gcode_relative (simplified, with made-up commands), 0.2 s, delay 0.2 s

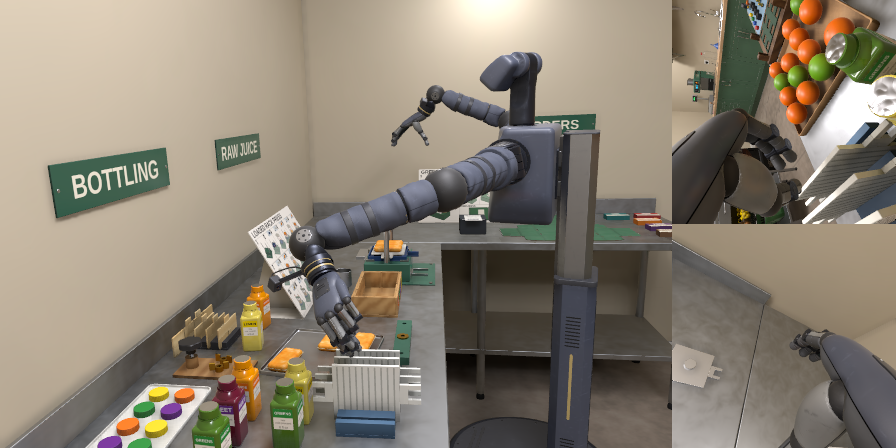R 540 -450 1264, 0 0 -100, 100 0 0, 96, tips 15 -25 116, 21 118 117, 4 119 118, -12 119 115, -28 115 94. L 239 802 986, -54 -18 -82, 31 -95 0, 17, tips 15 -31 124, 24 -63 126, 6 -62 125, -10 -40 66, -22 -40 59. Base. Camera -156 1631 1414, 44 -87 -21, -90 -44 -5

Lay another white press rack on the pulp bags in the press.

T2 G91 G1 X-0.1 Y-0.7 Z-6.0 A0.0 B0.0 C0.0 S16.5
